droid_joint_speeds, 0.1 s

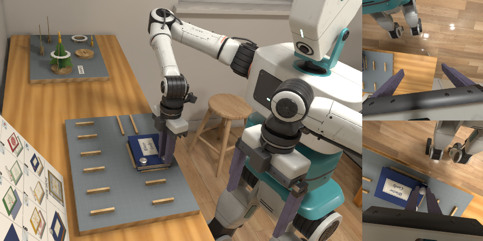R joints 108 58 -118 131 -91 74 -109, 337 -228 60, 0 0 -100, 0 100 0, 24. L joints 121 44 -97 108 -64 97 -116, 400 183 259, 0 0 -100, 0 100 0, 128. Torso joints 328. Base. Camera 872 478 792, -53 -65 -55, -82 56 12

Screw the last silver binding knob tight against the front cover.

[0.03, -0.01, 0.00, 0.01, 0.01, 0.01, 2.16, 0.89, 0.01, 0.00, 0.01, -0.01, 0.01, 0.01, -0.01, 0.00, -0.007, 0.000, 0.000, 0.00]
